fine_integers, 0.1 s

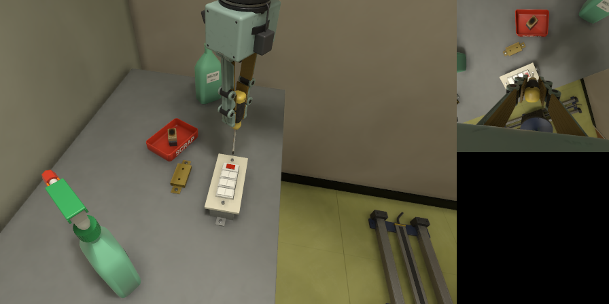R 951 -348 226, 0 1 -100, -51 -86 -1, 31. Base. Camera 904 151 631, 7 -67 -74, -98 -17 5
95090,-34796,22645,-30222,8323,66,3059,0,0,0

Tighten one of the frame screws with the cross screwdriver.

95090,-34796,21045,-30221,8333,47,0,-1,-16,1
